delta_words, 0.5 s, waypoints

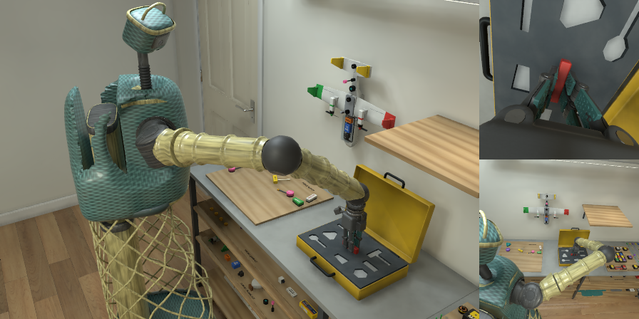R 414 1108 1394, 1 100 -1, 86 0 51, 16. Base. Camera 1188, -1 46 89, 100 2 0

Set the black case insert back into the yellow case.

R down 3 away 1 close 16 B500500500
